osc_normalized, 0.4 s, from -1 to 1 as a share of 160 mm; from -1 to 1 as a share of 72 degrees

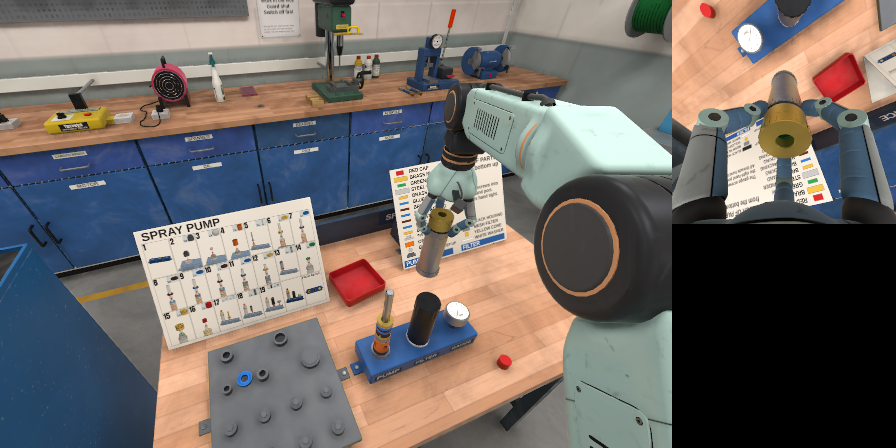R 573 4 261, 1 0 -100, 62 78 0, 39, tips 0 -27 146, 25 15 146, -22 13 146. Base. Camera 63 213 669, 78 2 -62, 3 -100 0

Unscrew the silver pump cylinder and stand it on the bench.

[0.005, 0.000, -0.540, 0.000, 0.000, 0.000, 0.66, 0.000, 0.000, 0.000, -0.007, 0.012, 0.009, 0.005, -0.007, -0.012, 0.000, 0.000, 0.000]
